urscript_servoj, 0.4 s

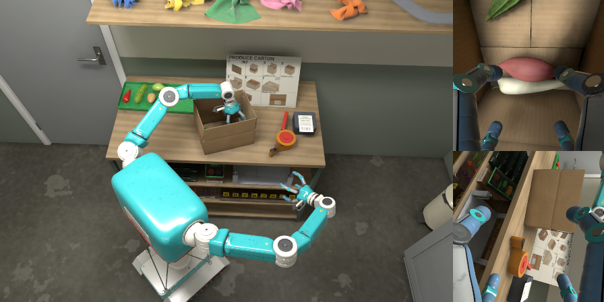R joints 81 77 -84 70 -8 80 129, 520 -319 166, -1 93 -37, 69 28 67, 110, tips 0 -62 123, 62 0 123, 0 62 123, -62 0 124. L joints 112 40 -109 58 -50 70 140, 621 168 122, 12 -17 -98, -32 92 -20, 91, tips 0 46 123, 47 0 123, 0 -58 123, -57 0 123. Torso joints 361. Base. Camera -206 -681 1642, 36 40 -84, 74 -67 0
servoj([1.4138, 1.3491, -1.4601, 1.2143, -0.1363, 1.3965, 2.2429]) # right
rq_move(32) # right
set_thumb([0.000, -0.062, 0.123]) # right
set_index([0.062, 0.000, 0.123]) # right
set_middle([0.000, 0.062, 0.123]) # right
set_ring([-0.062, 0.000, 0.124]) # right
servoj([1.9575, 0.7014, -1.9067, 1.0156, -0.8659, 1.2132, 2.4463]) # left
rq_move(71) # left
set_thumb([0.000, 0.046, 0.123]) # left
set_index([0.047, 0.000, 0.123]) # left
set_middle([0.000, -0.058, 0.123]) # left
set_ring([-0.057, 0.000, 0.123]) # left
set_torso([0.361])
set_base([0.000, 0.000, 0.0000])

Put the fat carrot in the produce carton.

rq_move(31) # right
servoj([2.0587, 0.6718, -1.8626, 0.8351, -0.8228, 1.4284, 2.3928]) # left
rq_move(89) # left
set_thumb([0.000, 0.047, 0.123]) # left
set_middle([0.000, -0.048, 0.123]) # left
set_ring([-0.047, 0.000, 0.123]) # left
set_base([0.000, 0.000, 0.0001])
